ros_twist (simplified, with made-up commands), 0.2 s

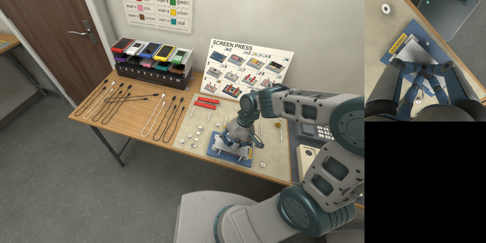R 394 -5 53, -3 2 -100, 19 98 2, 28, tips 0 -23 157, 16 0 157, 0 24 157, -16 0 157. Base. Camera 13 173 692, 59 8 -80, 13 -99 0

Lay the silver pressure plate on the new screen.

twist: {linear: {x: 0.003, y: -0.003, z: -0.011}, angular: {x: 0.00, y: 0.00, z: 0.00}}
gripper: {position: 0.013}
thumb: {thumb_x: 0.000, thumb_y: 0.000, thumb_z: 0.000}
index: {index_x: 0.000, index_y: 0.000, index_z: 0.000}
middle: {middle_x: 0.000, middle_y: 0.000, middle_z: 0.000}
ring: {ring_x: 0.000, ring_y: 0.000, ring_z: 0.000}
cmd_vel: {linear: {x: 0.000, y: 0.000}, angular: {z: 0.00}}
